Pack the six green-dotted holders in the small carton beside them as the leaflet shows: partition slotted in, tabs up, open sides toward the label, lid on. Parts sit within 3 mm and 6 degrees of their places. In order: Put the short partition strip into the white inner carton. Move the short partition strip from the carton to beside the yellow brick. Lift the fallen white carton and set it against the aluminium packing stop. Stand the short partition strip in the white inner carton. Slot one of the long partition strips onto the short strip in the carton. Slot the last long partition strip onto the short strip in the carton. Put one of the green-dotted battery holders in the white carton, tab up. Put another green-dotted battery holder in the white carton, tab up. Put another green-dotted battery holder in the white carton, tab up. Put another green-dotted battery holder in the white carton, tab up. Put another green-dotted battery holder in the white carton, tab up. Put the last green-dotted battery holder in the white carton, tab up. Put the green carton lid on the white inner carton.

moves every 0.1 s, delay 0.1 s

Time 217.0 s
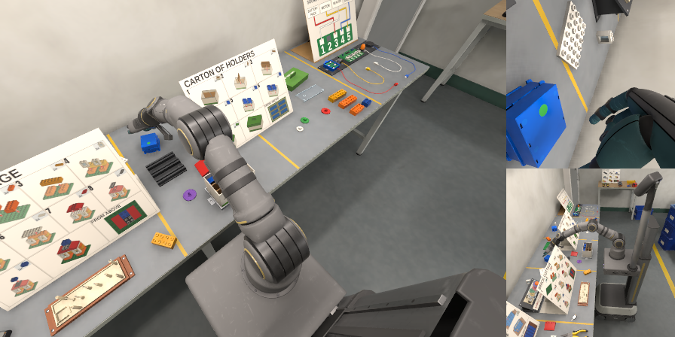C555 R398649401480577561405500469043t513502605i513577605m505536562e478579328 E460555

R504521503
R504527503
R502523502
R501517501
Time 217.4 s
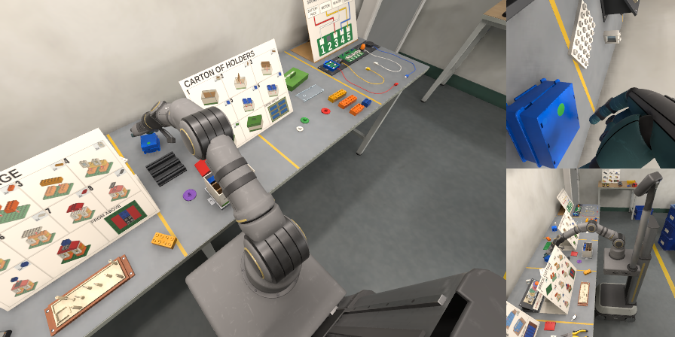C555 R399656401479577561405500468043t513502605i513577605m505536562e478583331 E460555

R500512500
hold
hold
hold
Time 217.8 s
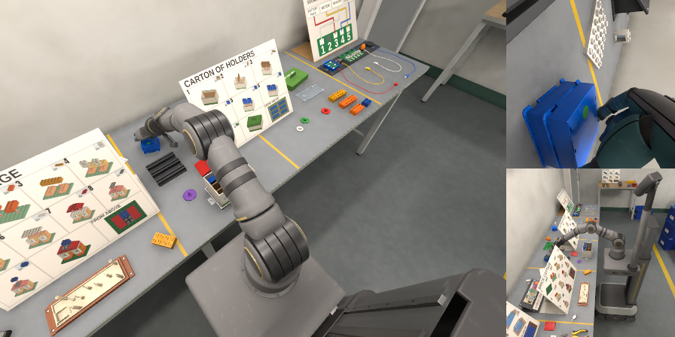C555 R399660401479577561405500468043t513502605i513577605m505536562e478585332 E460555

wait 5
Rt500503500i500494501
Rt500504500i500493501
Ri500494500
Rt500499500i500501500
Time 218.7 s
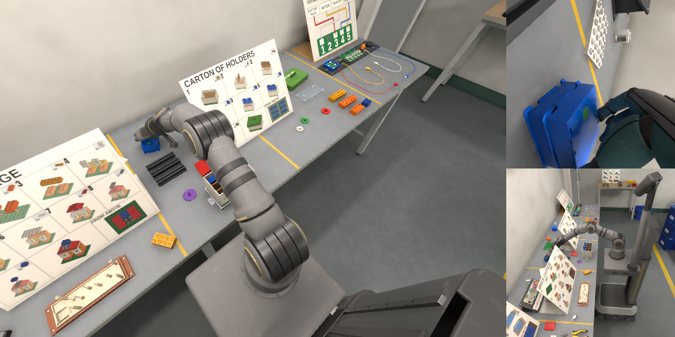C555 R399660401479577561405500468039t513503605i513573605m505536562e478585332 E460555

Rt500501500i500499500m500500499
Rt500502500
Ri500497500m500500498
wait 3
R501497500
R501489499
R501480498e504488496
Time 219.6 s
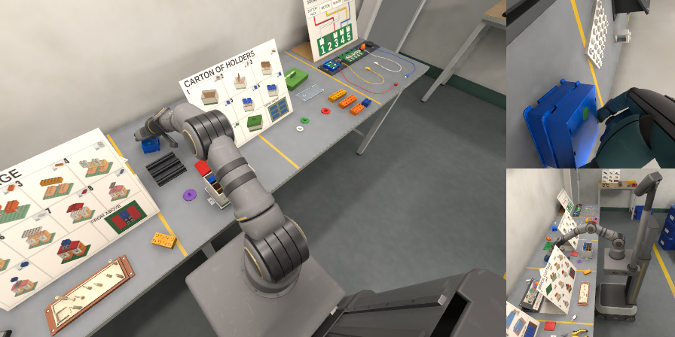C555 R399660401479577561405500468039t513503605i513573605m505537560e478584332 E460555

R501472499
R501466500
R500458502
R503454497500501500500
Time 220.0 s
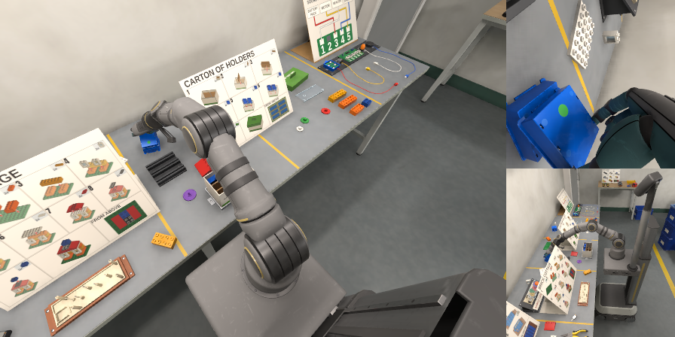C555 R399652401479577561405500468039t513503605i513573605m505537560e479580330 E460555

R512455486500506500500t500502500
R523462472500512500500
R534472458500518500500t500502500
R542482448499522500500i500498500
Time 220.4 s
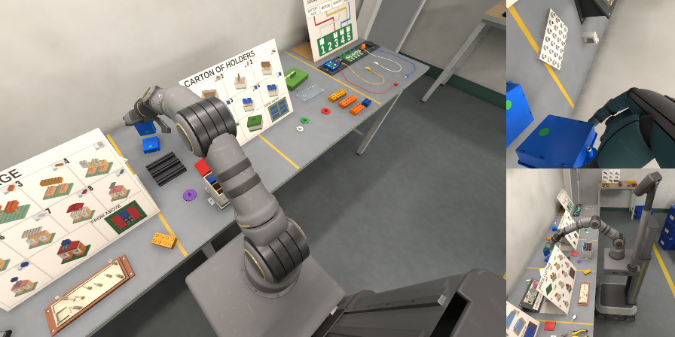C555 R403636397483576562404500474038t513504604i513572605m505537560e482569321 E460555

R546488443499524499500t500502500
R547490443500525499500
R545490445500524499500e527473443
R546492447499524499500
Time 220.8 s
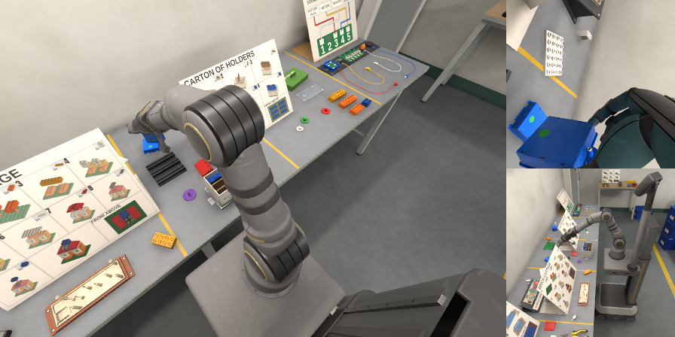C555 R418630378500576565400499501038t513504604i513572605m505536560e493553304 E460555

R547493446499526499500
R549494446499529499500
R550493446499532499500
R550493447499535499500
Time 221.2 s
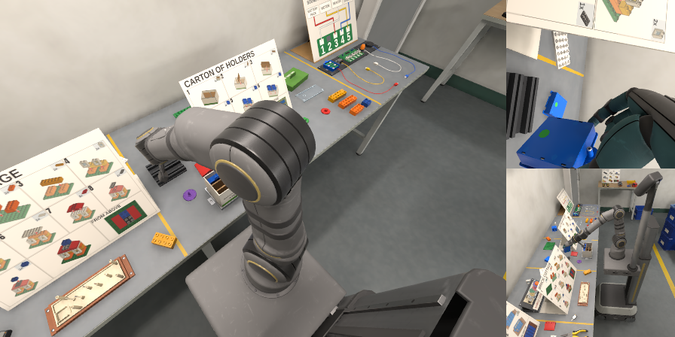C555 R437626357522577560407498536038t513504604i513572605m505537560e509546285 E460555

R549492450499537499500
R548492453499538498500
R545493459499539498500
R541494465498539498500
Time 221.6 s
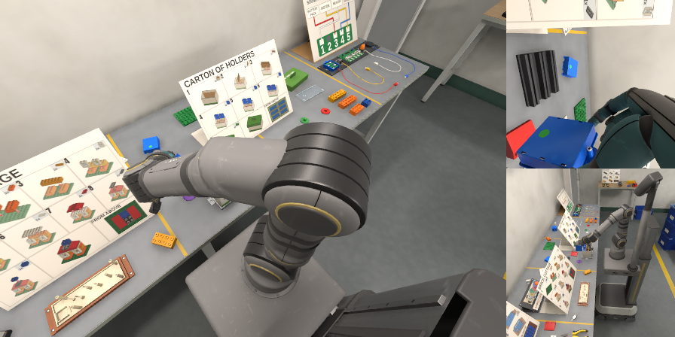C555 R452623341542577548427498568038t513504604i513572605m505537560e517546280 E460555

R534496475499539499500
R529498484499538499500
R525500491499539499500
R523501497499539499500
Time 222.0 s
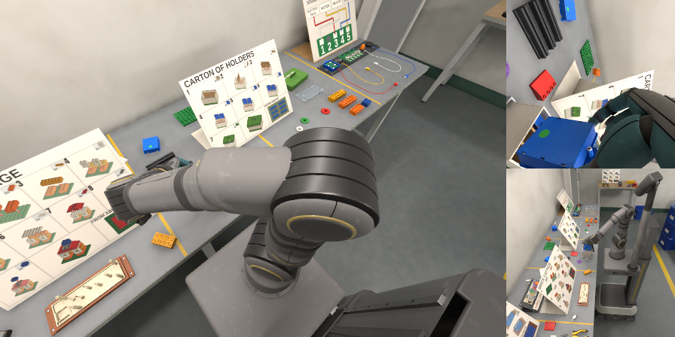C555 R467622329560578519470499596038t513504604i513572605m505537560e515546280 E460555

R520502502499539499500
R516503509500538499500
R511504517500538499500
R507506524500538500500
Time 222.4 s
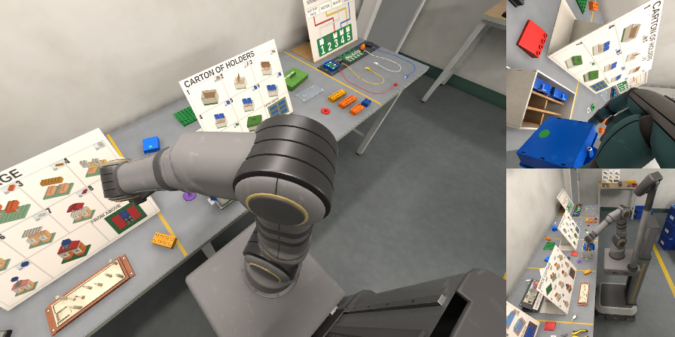C555 R473622329563578493512500599038t513504604i513572605m505537560e508546283 E460555

R503508531500538500500
R501509534500536500500e462514531
R500509534500534500500
R500508529501528500500
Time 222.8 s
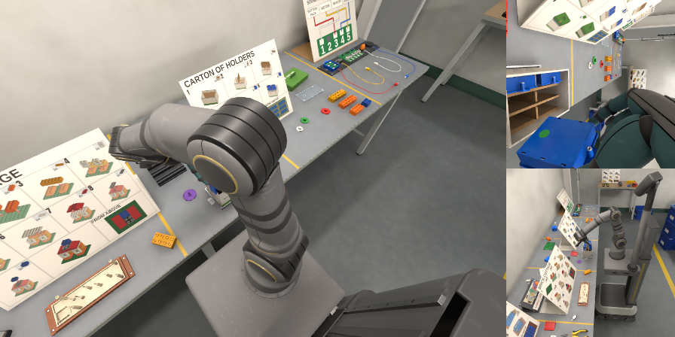C555 R475625339551577462560500580038t513504604i513572605m505537560e492551296 E460555

R500505518501518500500
R500502509
R500500502
hold
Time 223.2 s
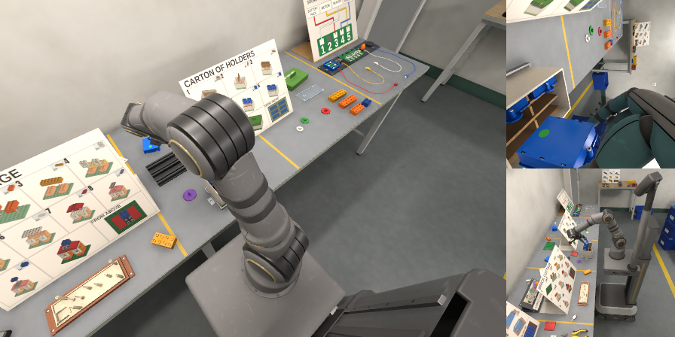C555 R474627344542578452576499565038t513504604i513572605m505537560e488554301 E460555

hold
R502505502499500501500t499503500i500497500
R504510504t499504500i500496500m500500499
R504515505498500502500t500505500m500500498
